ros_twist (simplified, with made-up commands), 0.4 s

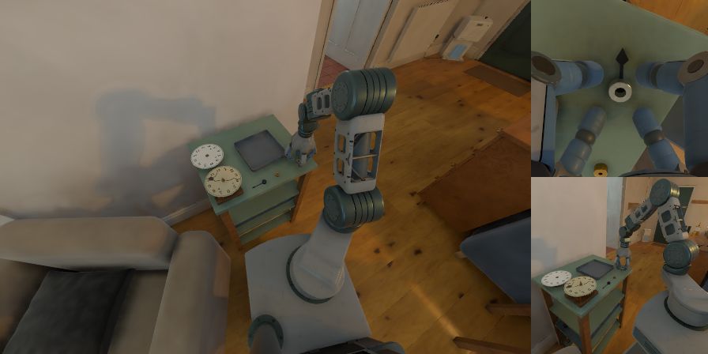R 541 -106 26, 0 0 -100, -99 12 0, 45, tips 0 -32 158, 32 0 157, 0 32 157, -32 0 158. Base. Camera 10 151 712, 55 -10 -83, -17 -98 0

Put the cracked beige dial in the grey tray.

twist: {linear: {x: -0.023, y: 0.084, z: 0.117}, angular: {x: 0.00, y: -0.01, z: -0.06}}
gripper: {position: 0.150}
thumb: {thumb_x: 0.000, thumb_y: -0.112, thumb_z: 0.001}
index: {index_x: 0.110, index_y: 0.000, index_z: 0.003}
middle: {middle_x: 0.000, middle_y: 0.108, middle_z: 0.003}
ring: {ring_x: -0.110, ring_y: 0.000, ring_z: 0.003}
cmd_vel: {linear: {x: 0.000, y: 0.000}, angular: {z: 0.000}}
